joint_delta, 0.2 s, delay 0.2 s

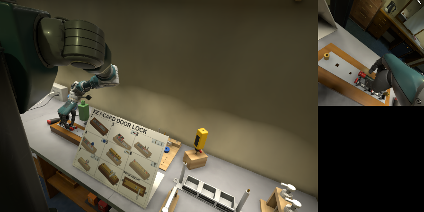R joints 62 7 -98 50 -66 73 70, 475 56 82, 0 -1 -100, -80 60 0, 9, tips 15 30 125, 15 64 125, 6 43 71, -10 40 62, -22 40 56. Torso joints 905. Base. Camera -395 -277 637, 88 -21 -42, -18 -98 11

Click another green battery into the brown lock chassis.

R556588498586509621406506t500496500i500504500m500500503r500500503l500500502 B500500500
